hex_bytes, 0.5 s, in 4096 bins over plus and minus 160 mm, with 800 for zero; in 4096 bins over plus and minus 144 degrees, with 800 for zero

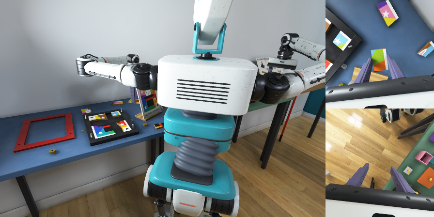R 645 294 956, 0 100 0, -78 0 63, 74. L -174 434 1083, 0 100 1, 18 -1 98, 48. Base. Camera 1323, 1 42 91, 100 -3 0

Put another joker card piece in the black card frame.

8008008008008008006B299D2B280880080199FAAB800800800
